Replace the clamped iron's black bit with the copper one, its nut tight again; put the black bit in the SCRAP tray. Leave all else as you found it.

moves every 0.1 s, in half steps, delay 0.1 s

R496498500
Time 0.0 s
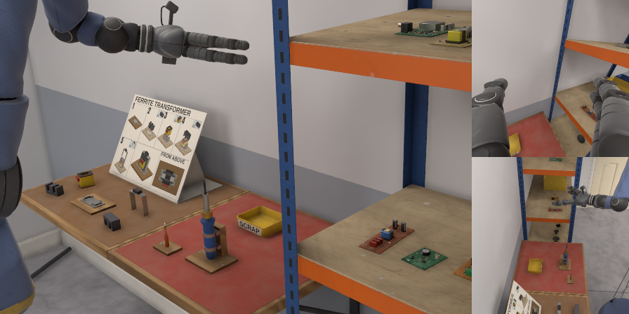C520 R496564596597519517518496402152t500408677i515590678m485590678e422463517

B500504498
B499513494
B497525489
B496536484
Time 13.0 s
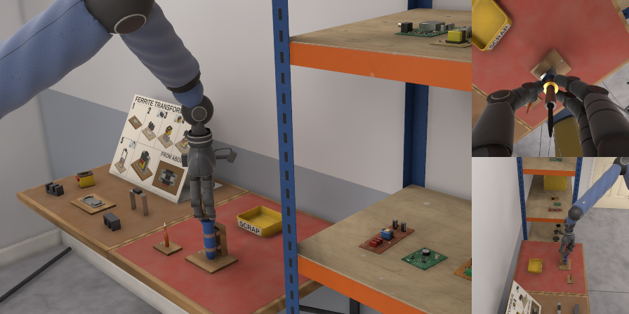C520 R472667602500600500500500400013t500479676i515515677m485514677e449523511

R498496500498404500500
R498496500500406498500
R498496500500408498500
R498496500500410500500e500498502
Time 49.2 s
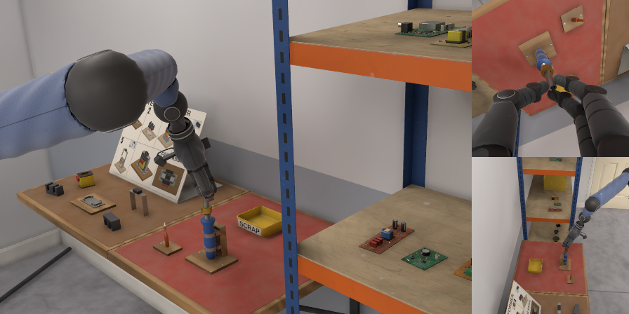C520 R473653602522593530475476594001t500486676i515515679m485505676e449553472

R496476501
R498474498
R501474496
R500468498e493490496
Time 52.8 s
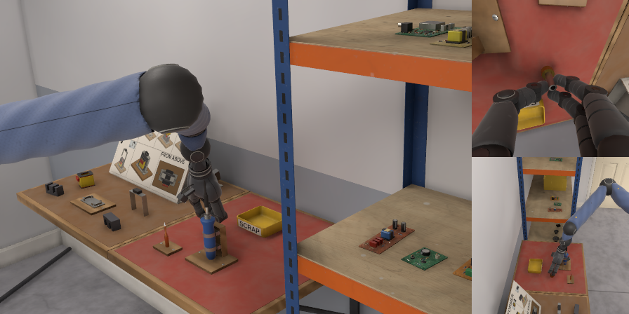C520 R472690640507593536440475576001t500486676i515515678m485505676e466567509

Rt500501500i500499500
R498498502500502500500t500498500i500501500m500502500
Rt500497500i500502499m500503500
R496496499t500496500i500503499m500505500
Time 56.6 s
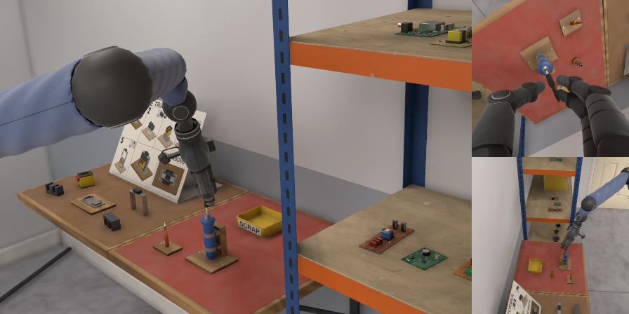C520 R474655602515595526482477596019t500479676i515520678m485521678e450553475

Rt500505500i500495500m500496500
Rt500505500i500496500m500496500
Rt500505500i500501500m500496500
Rt500505500i500501500m500496500
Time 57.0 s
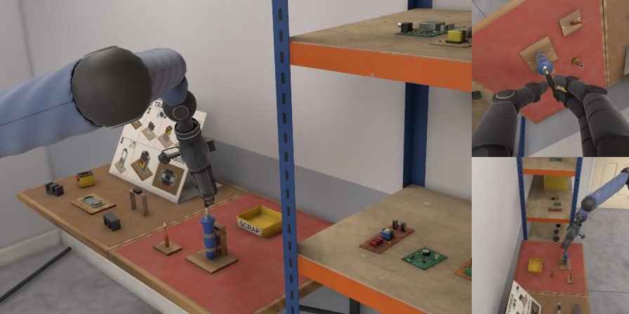C520 R474655602515595526482477596007t500485677i515514678m485516678e450553475

Rt500499500m500495500
Rt500498500m500495500
Rm500495500
Rt500503499i500498499m500500499
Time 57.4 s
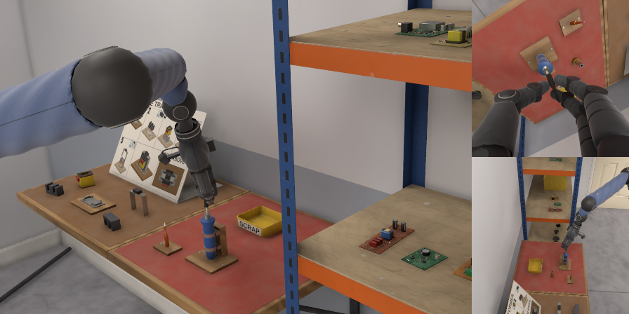C520 R474655602515595526482477596004t500486677i515515678m485510678e450553475

Rt500506498i500496499m500499499
Rt500504500i500496500m500498500
Rt500501500i500499500m500500501
R498488502t500503498i500496498m500498499
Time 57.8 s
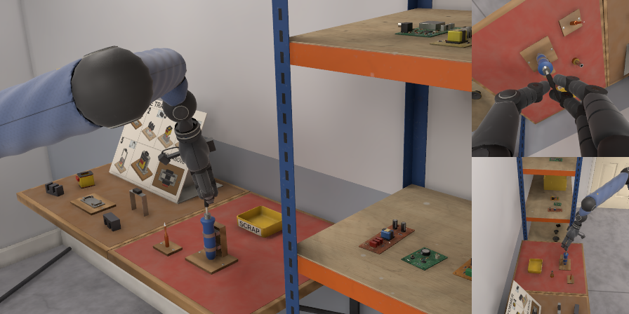C520 R474655602515595526482477596000t500489676i515514678m485508677e450553475

R498478502t500505497i500494497m500497498
R498468502
R496462501t500505498m500497499
R496452501m500498500e490484492
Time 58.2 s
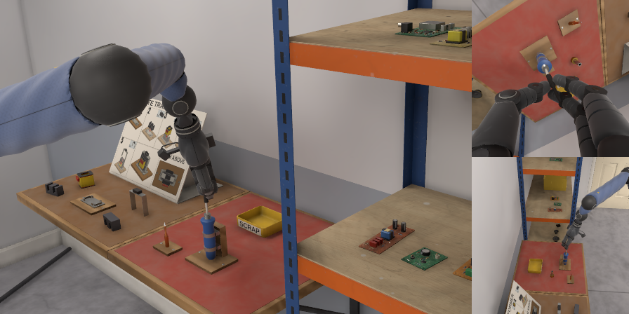C520 R474652602515595526482477596000t500489676i515514678m485506676e450551474

R498450502i500494498e488478491
R498466502e493490492
hold
hold
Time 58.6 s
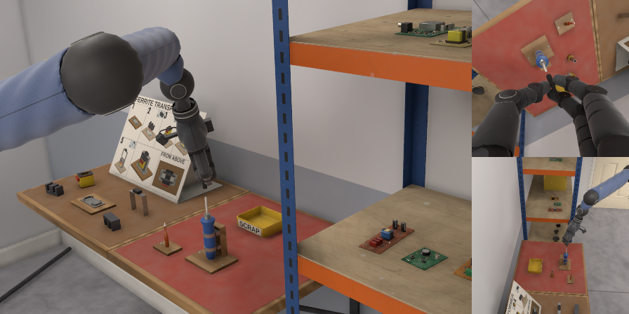C520 R474643602515595526482476596000t500489676i515514678m485505676e448547474

hold
R502470509
R510450522500498498500
R525480546503496495500
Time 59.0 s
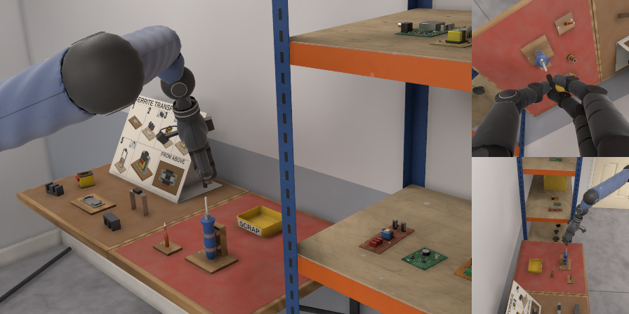C520 R475641602515595526482477596000t500489676i515514678m485504676e448546474

R544526564506494491500e526512542
R550552572508494491500e531522547
R550558572508496491500e533530548
R546558571508496490500e533534548
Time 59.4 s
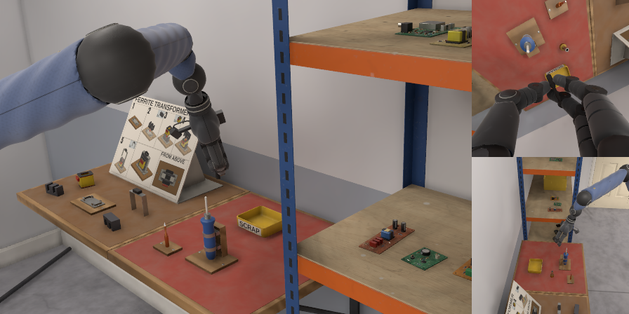C520 R483644615518594530477474594000t500489676i515514678m485504676e452546484

R544558571508494490500e531536547
R547558569508494491500e530540549
R549558570508496491500e529542547
R548558572510496490500e527544547
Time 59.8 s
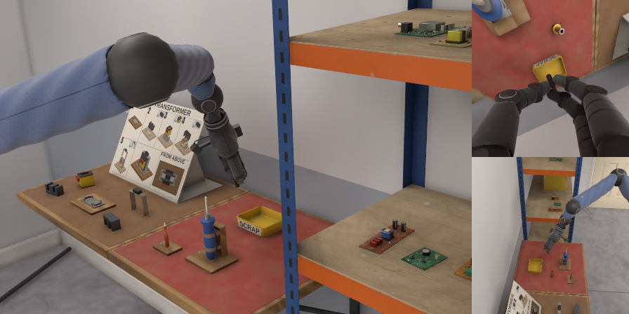C520 R494657631522591535472471592000t500489676i515514678m485504676e459553497

R546558571510496490500e526546551
R543562566508496490500e525550548
R539564559508496491500e521550543
R525562538505496495500
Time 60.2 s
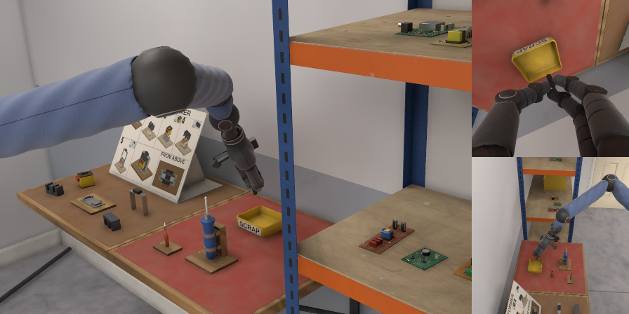C520 R505671647526587541467468589000t500489676i515514678m485504676e465561510

R509554516503498497500
R499532504
R498508500
hold
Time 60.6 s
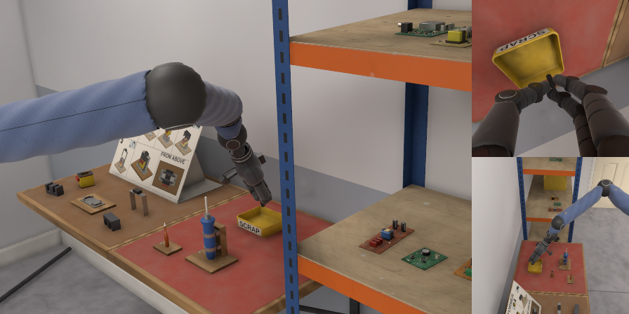C520 R509682652527586543465467588000t500489676i515514678m485504676e467568515

hold
R500520500
R502542498500502500500e506526509
R502548498e506528509
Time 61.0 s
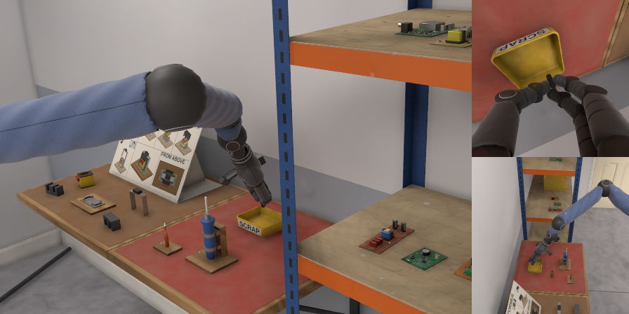C520 R509684652527586544465467588000t500489676i515514678m485504676e468570515

R500540500e505530503
R493526496e504522501
R488512491
R486504489
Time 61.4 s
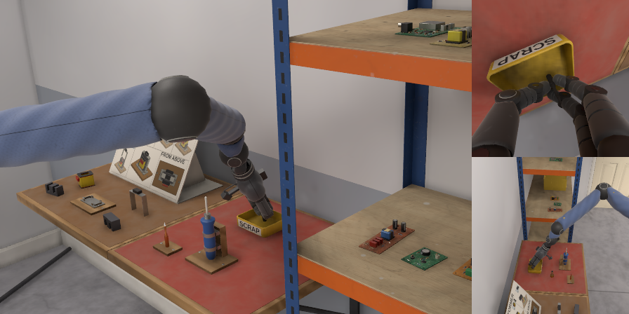C520 R509694651528586543466467588000t500490676i515514678m485504676e469574516

R486504489
R491502496
hold
R498498502
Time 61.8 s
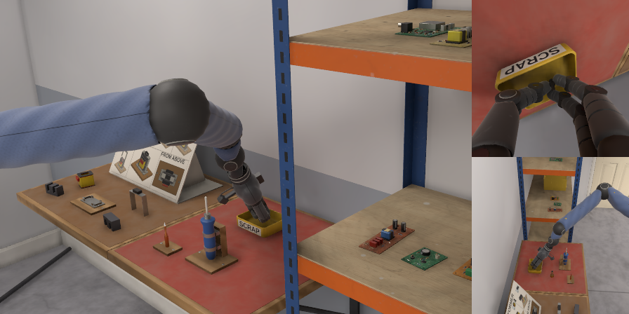C520 R507695649528586544466467588000t500490676i515514678m485504676e468575514

hold
Rt500503499i500495498
Rt500501500i500498500
Rt500499500i500501500m500501500
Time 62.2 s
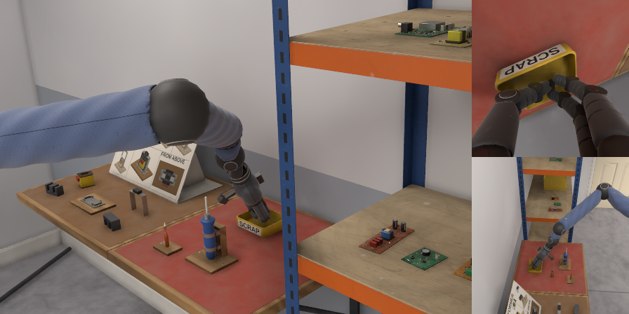C520 R507695649528586543466467588000t500490676i515514678m485504676e468575514

Rt500498500i500502500m500503500
R498496502500502500500t500497500i500503500m500504500
Rt500496500i500504500m500505500
Rt500488500i500511500m500516501
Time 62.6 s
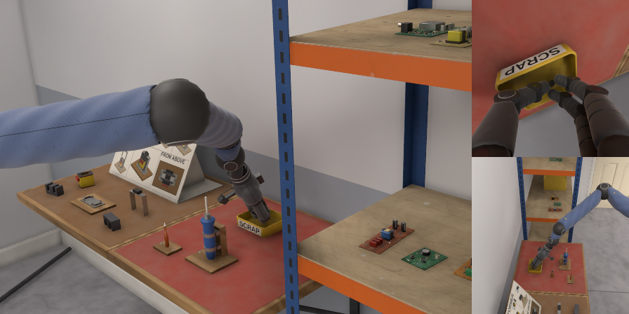C520 R507695649528586543466467588001t500487676i515516678m485507676e468575514

R498494500502502500500i500507499
R498490500i500504500m500512502
R498468500500500500500t500496501m500506501
R494444501e495474495
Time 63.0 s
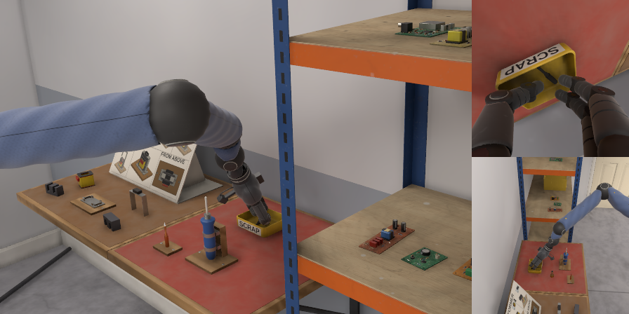C520 R507694649528585544468466588024t500476676i515524678m485521677e468575514

R477428493498498502500e491460486
R457428483e488460479
R434444474495498503500
R417464466493496505500
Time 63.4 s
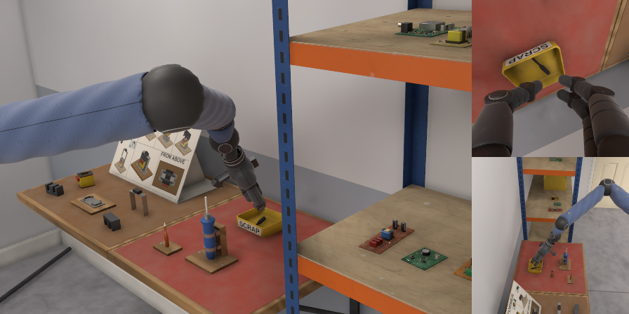C520 R502681647527586543467466588027t500474677i515524678m485524678e466567510

R411474465492494507500e488480469
R411474465494494507500e487480473
R409472464493494505500e487478473
R407472464493494505500e487478475
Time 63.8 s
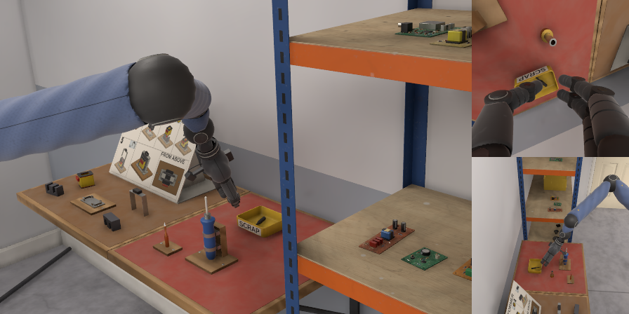C520 R484674639523588541465468588027t500474677i515524678m485524678e463561503

R409474464492496507500e489482475
R409474464492496507500e489480477
R409474464492494507500e488480479
R409478464492494507500e488480479
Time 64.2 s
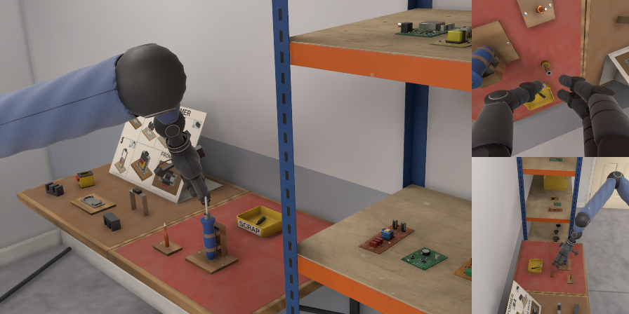C520 R467669632519590538463471588027t500474677i515524678m485524678e460556497

R413496465492494507500e493490486
R421524469494494507500e499508494
R447558481e510530502
R475580491498500502500
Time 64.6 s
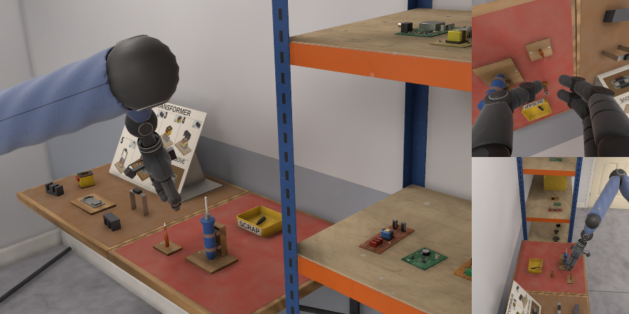C520 R446668623514593534460473588027t500474677i515524678m485524678e459553495

R490588498
R496580499
R496564499e512544501
R496546499
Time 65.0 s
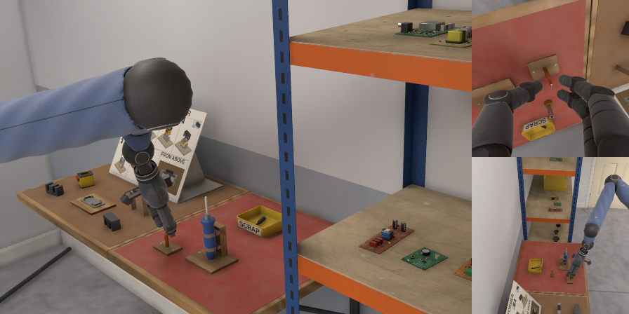C520 R443684622513593533460474588027t500474677i515524678m485524678e463564499

R496522499
R498504502
hold
hold
R500496502t500505500i500495500m500496500
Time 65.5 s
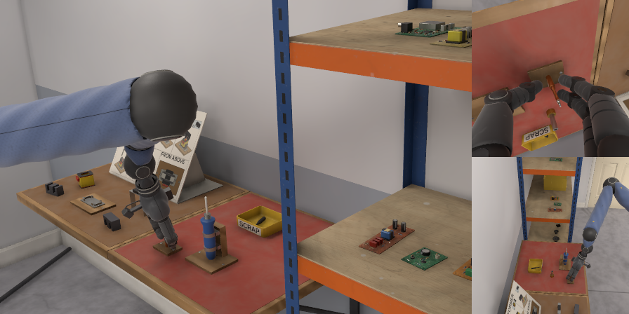C520 R443693622513593533460474588027t500474677i515524678m485524678e464568500

R500496502500502500500t500506500m500495500
R500496502500500500500t500506500i500494500m500495500
Rt500506500i500494500m500495500
Rt500506500i500494500m500495500
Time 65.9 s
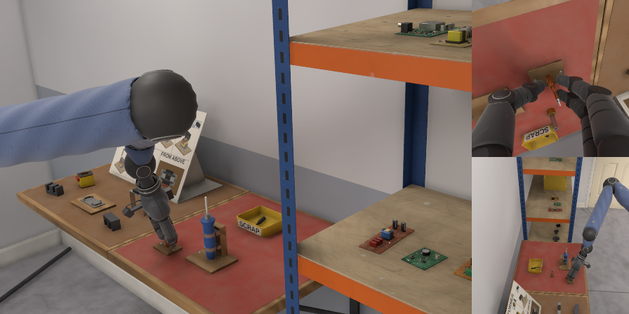C520 R443693622513593534460474588017t500480677i515519678m485520678e464568500

Rt500506500i500494500m500495500
Rt500506500i500494500m500495500
Rt500506500i500494500m500495500
Rt500501499i500499499m500495500
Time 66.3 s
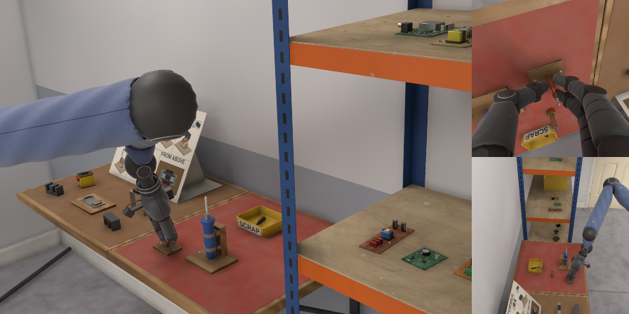C520 R443693622513593534460474588005t500486677i515513679m485514678e464568500

Rm500495500
Rt500504498i500495498m500499499
Rt500508498i500493498m500498499
Rt500510497i500491498m500497498
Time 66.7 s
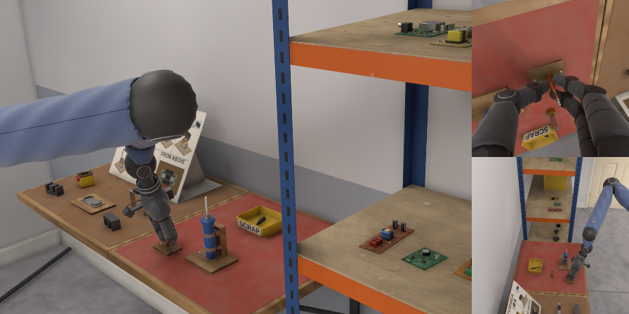C520 R443693622513593534460474588002t500487677i515513678m485509678e464568500

Ri500491497
Rt500507497i500490496
R498496502i500489496
R498488502
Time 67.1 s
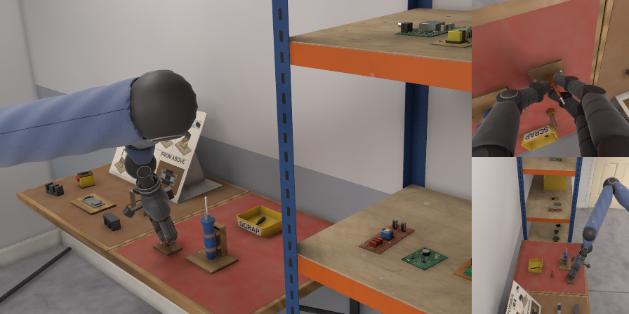C520 R443693622513593534460474588000t500490676i515514679m485507676e464568500

R498478502
R498470502
R498460500
R498448500e489468485
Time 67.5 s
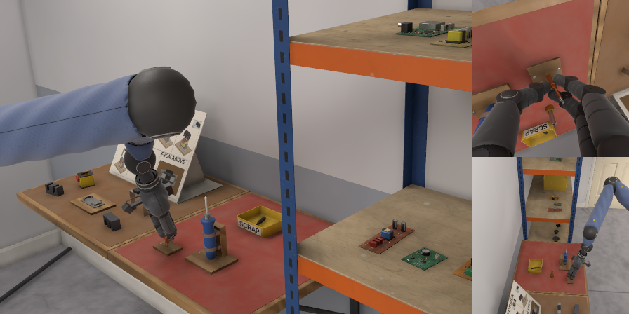C520 R443690622513593534460474588000t500490677i515514679m485506676e464566500

R498440502e487462483
R498460502
R498486502
hold
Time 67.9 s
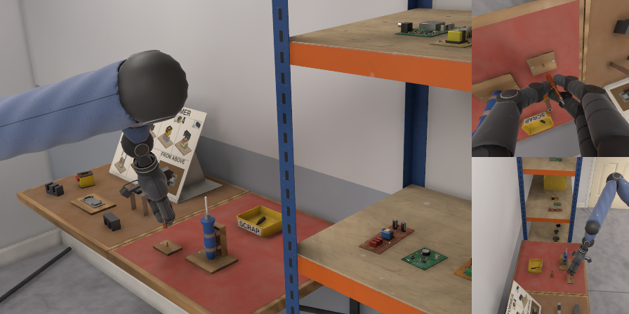C520 R443679622513593534460474588000t500490676i515514679m485506676e461559498

hold
R498470498
R503440497
R512422490500502500500e477464464
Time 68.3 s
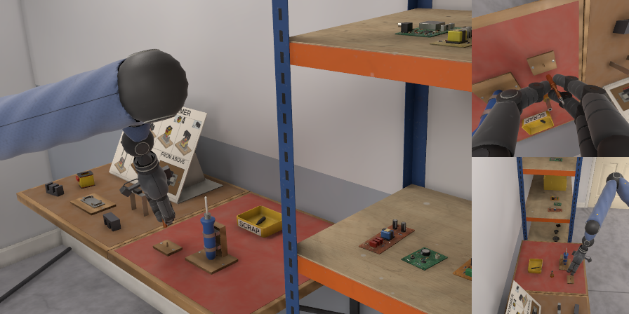C520 R443677622513593534460474588000t500490677i515514679m485506676e461558497

R524418483500506500500e473464455
R538416475500510500500e470470449
R545420471498510500500
R545424469498510500500
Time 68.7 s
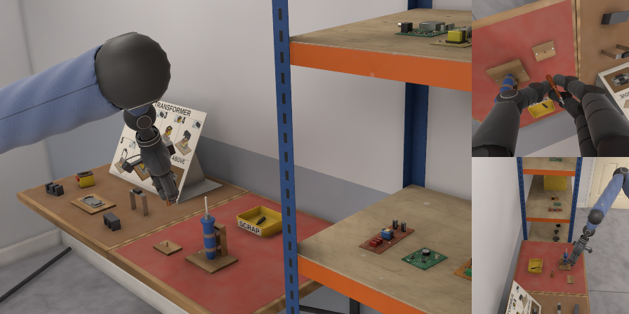C520 R449659618514593534464473589000t500490677i515514679m485506676e455549488

R545424469500510500500
R547422469500510500500e471482455
R548422467498512500500e473478464
R550432466498514498500e476486466
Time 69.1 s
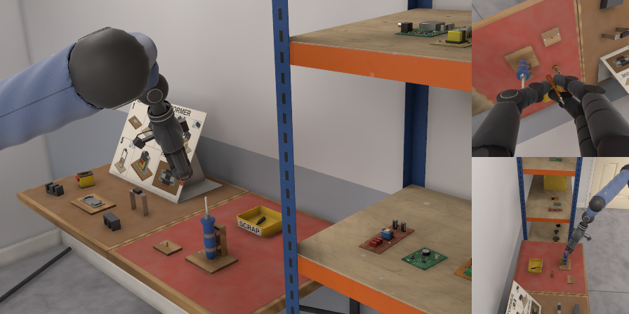C520 R460643611516593533471473592000t500490677i515514679m485506676e449545477

R553450464498516498500
R543502470498512500500t500505498
R528554482
R514566491e510538490
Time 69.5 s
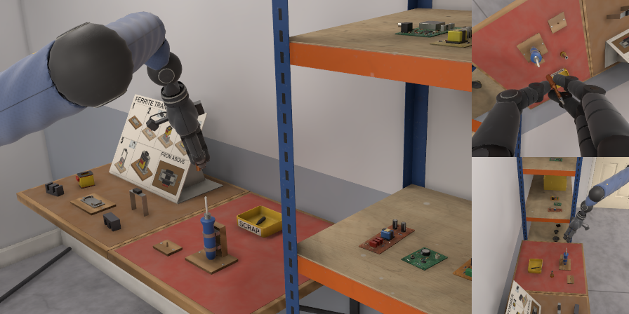C520 R471634603519593530480474594000t500490677i515514679m485506676e445544471

R500552498500500498500e506526491
R494526501
hold
hold
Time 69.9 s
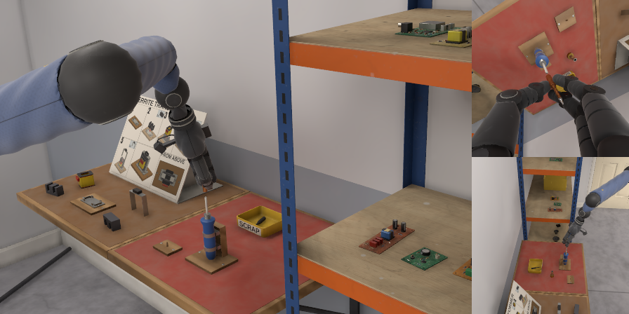C520 R474646602520593530480474595000t500490677i515513679m485506676e447550471

hold
R500506500505500503500
R500514500509500506500
R498516498507500506500
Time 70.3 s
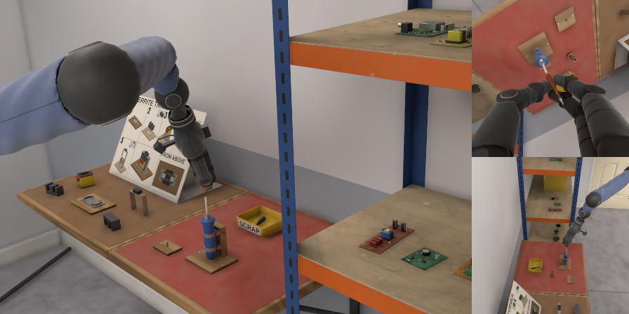C520 R474647602519593531481472594000t500490677i515513679m485506676e447551469

R498514500
R498516502
R498520502
R496526501
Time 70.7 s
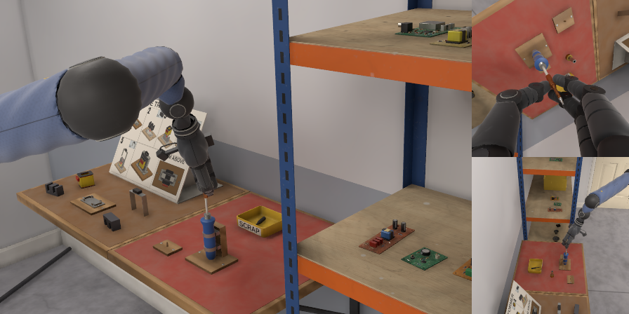C520 R474651602517593534481469593000t500490677i515513679m485506676e447555467

R496526499
R498514500
hold
Ri500489495
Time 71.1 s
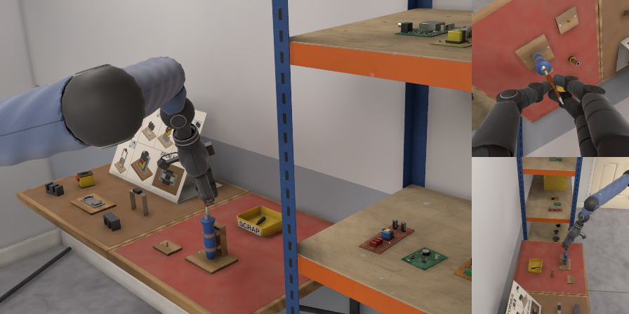C520 R474656601517593534482469593000t500490677i515513679m485506676e448558467

hold
R498498502t500504499i500491497
Rt500502499i500497499
R498496502500502500500t500499500i500501500m500501500
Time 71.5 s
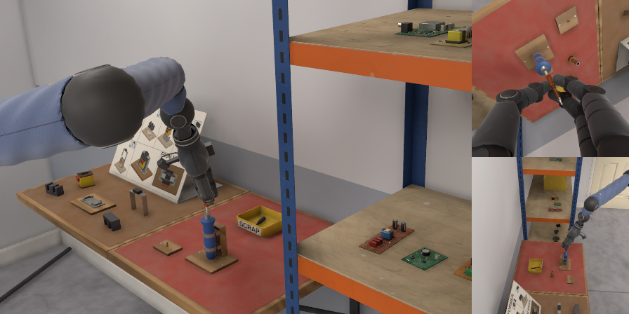C520 R474656602517593534481469593000t500489677i515513679m485506676e448558467

Rt500498500i500502500m500503500
Rt500497500i500503500m500504500
Rt500496499i500504499m500505500
R496492499500502500500t500488499i500510499m500513501e495496493
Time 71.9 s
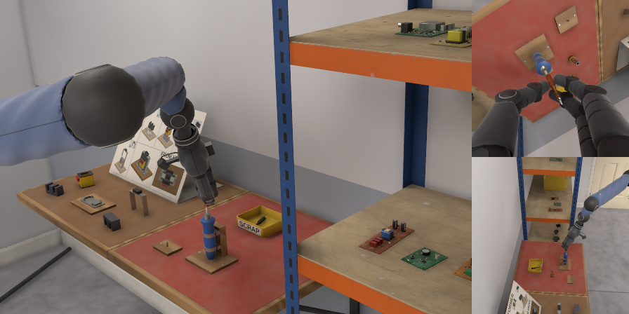C520 R474656602517593534482469593003t500487677i515515679m485509676e448558467

R496466499t500487499i500510499m500515501e491486492
R498434502m500512502e488478491
R497414503t500496500i500503500e487472495
R497412505500498500500e486468499
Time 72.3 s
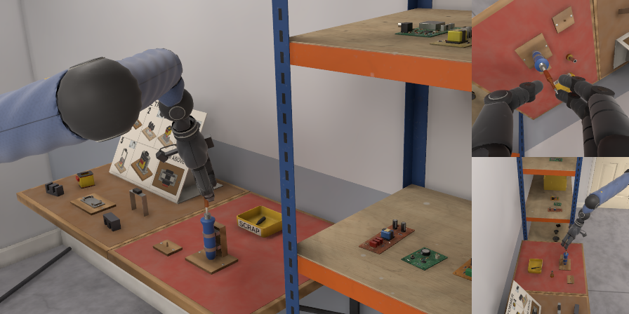C520 R474649601517592534483468593027t500474676i515525678m485523677e446554467

R497424522500492500500
R496446540498484500500m500501500
R495482552497476497500
R496514558499468496500
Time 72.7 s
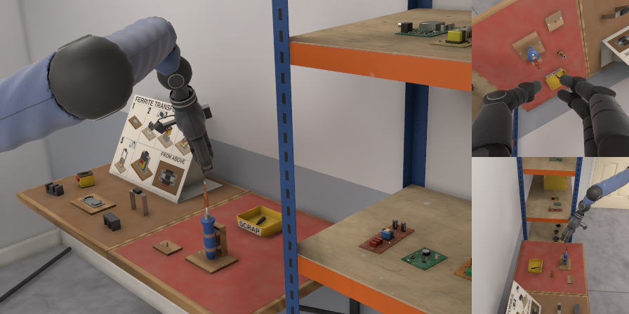C520 R474634605516592535479468593030t500473676i515526678m485525678e446546470

R496534565499464494500e527506547
R496542567499462494500e529506555
R494546568499462494500e529508557
R495548564499464494500
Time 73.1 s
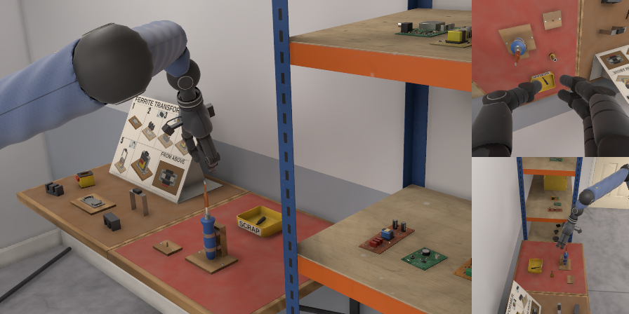C520 R473639618510593536456471585030t500473676i515526678m485525678e451545483

R495546554499464494500
R496548546501466494500
R496562540501474496500
R496578538500484498500e525534544
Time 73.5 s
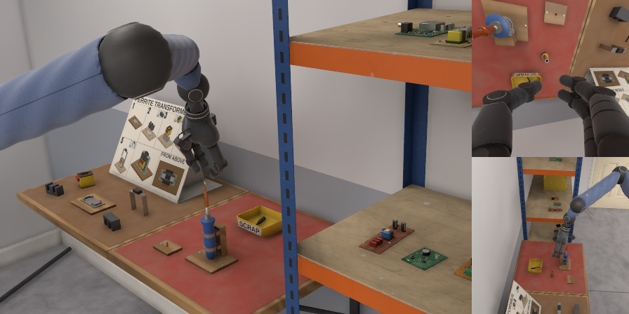C520 R472651633502593537430475567030t500473676i515526678m485525678e457548495

R497590532e524540540
R495594522e523548527
R494582507
R498562500
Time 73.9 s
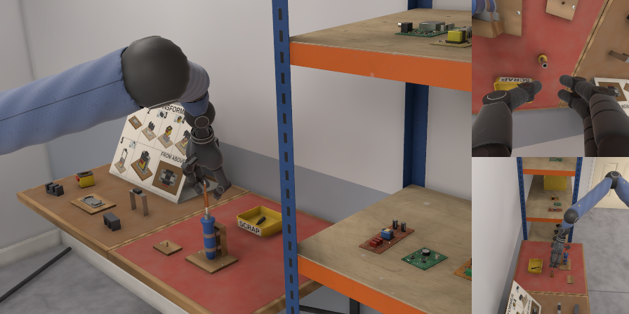C520 R472671639500593537425475562030t500473676i515526678m485525678e462556505

R498532498
hold
R496496501
hold
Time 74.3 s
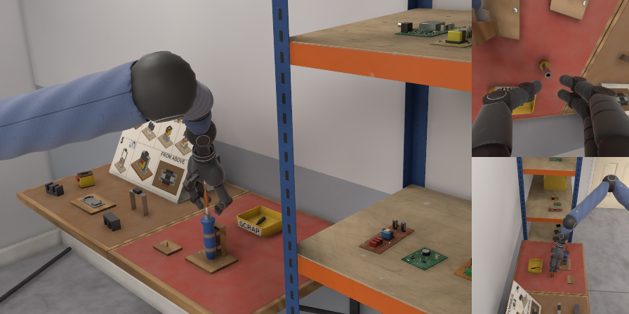C520 R472680639500593537426475562030t500473676i515526678m485525678e464561506

R498502502
R500520502
R499538504
R499544504e508526510
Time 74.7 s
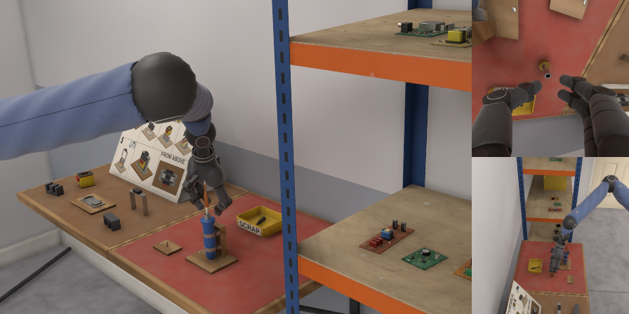C520 R472681640500593537426475562030t500473676i515526678m485525678e465563507

R498540502e507522508
R496522501
hold
hold
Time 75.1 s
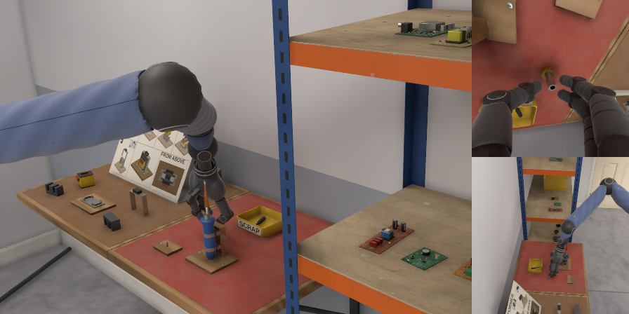C520 R472690640500593537426475562030t500473676i515526678m485525678e466567509

hold
R498496500t500504500i500495500m500495500
R500496500
Rt500504500i500494500m500495500
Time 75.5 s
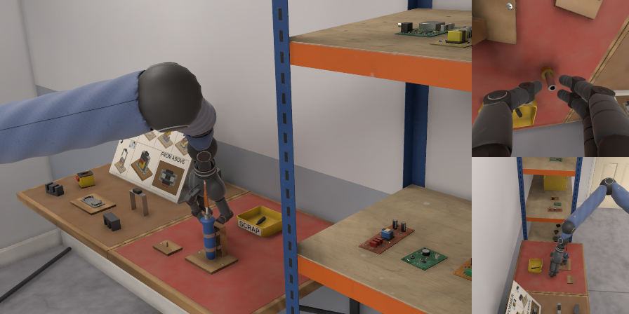C520 R472690640500593537426475562026t500475676i515524678m485523678e466567509

Rt500504500i500494500m500494500
Rt500504500i500494500m500495500
Rt500504501i500494500m500494500
Rt500504501i500494500m500494500
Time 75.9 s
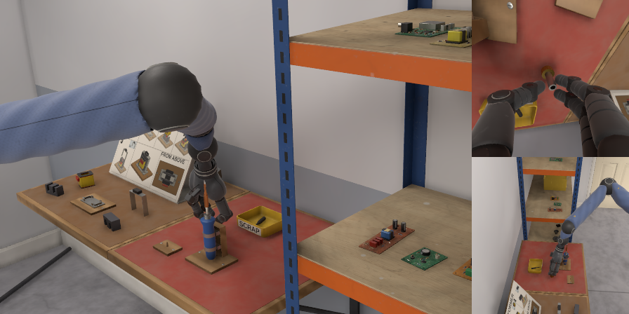C520 R472690640500593537426475562014t500480676i515517678m485517678e466567509

Rt500505500i500494500m500494500
Rt500506500i500494500m500494500
Rt500501499i500499499m500494499
Rt500503498i500496498m500499499
